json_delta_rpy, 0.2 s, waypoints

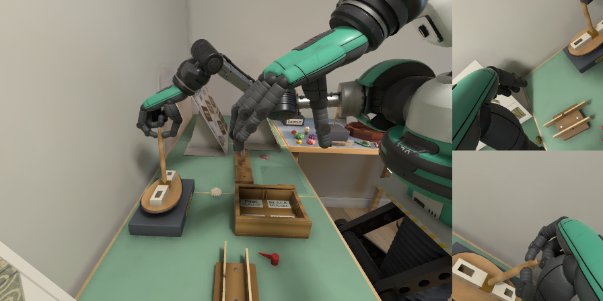R 683 -60 212, 6 0 -100, 100 1 6, 1, tips 17 34 106, 19 57 108, 7 44 67, -10 42 59, -21 40 54. L 439 150 303, 0 0 -100, -100 0 0, 96, tips 15 12 123, 21 -106 124, 4 -106 125, -13 -107 122, -28 -104 102. Camera 510 427 406, 2 -91 -41, -100 -3 3

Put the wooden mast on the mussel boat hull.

{"right": {"position": {"x": -0.5, "y": 0.6, "z": -5.5}, "grip": 0.00, "thumb": {"thumb_x": 0.1, "thumb_y": 1.1, "thumb_z": -0.1}, "index": {"index_x": 0.6, "index_y": -3.9, "index_z": -2.9}, "middle": {"middle_x": 0.0, "middle_y": 0.0, "middle_z": 0.1}, "ring": {"ring_x": -0.1, "ring_y": 0.0, "ring_z": 0.1}, "little": {"little_x": 0.2, "little_y": 0.2, "little_z": -0.2}}, "left": {"position": {"x": -0.1, "y": 0.1, "z": 0.2}}}
